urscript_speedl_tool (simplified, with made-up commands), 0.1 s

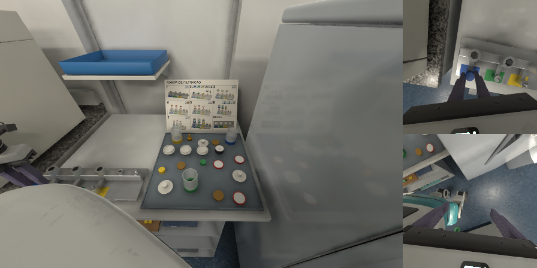R 255 200 -135, 0 100 0, 85 0 -52, 128. L -588 449 252, 0 100 0, 94 0 34, 26. Base. Head 31 40. Camera 1379, 0 64 77, 100 0 0

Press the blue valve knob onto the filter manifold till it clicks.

right: speedl(in_tool([0.000, 0.000, 0.000, 0.00, 0.00, 0.00]), a=5)
right: rq_move(0)
left: speedl(in_tool([0.000, -0.001, 0.032, 0.00, 0.00, 0.00]), a=5)
left: rq_move(254)
set_base([0.000, 0.000, 0.00])
set_head([0.00, 0.00])
